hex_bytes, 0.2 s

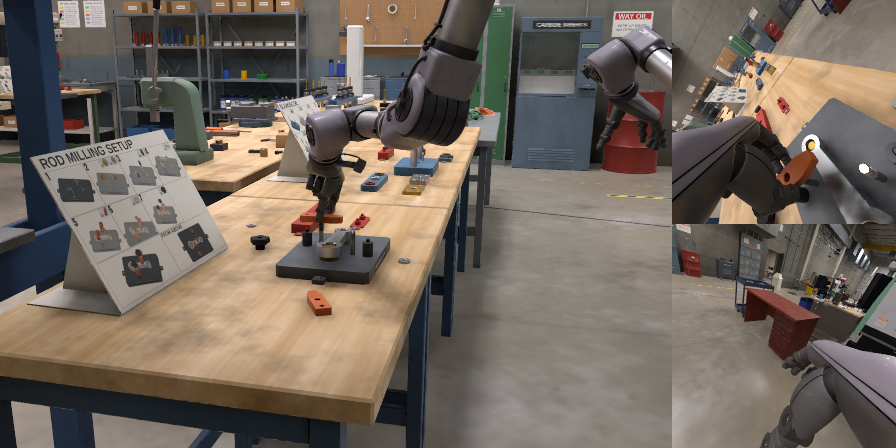R 639 199 1492, -3 94 34, 96 -7 26, 96, tips 15 -12 123, 26 105 124, 5 106 125, -16 106 122, -40 102 103. L -27 342 1407, -26 96 8, -26 1 -97, 22, tips 15 -26 124, 22 -63 126, 5 -63 124, -12 -43 55, -28 -40 51. Base. Camera 440, 0 25 97, 100 0 0

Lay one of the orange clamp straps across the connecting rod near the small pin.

800800800800800800000800800800800800800800800800800800800800800800820804867800800800EDD800800800800800800800800800800800800800800800800800800
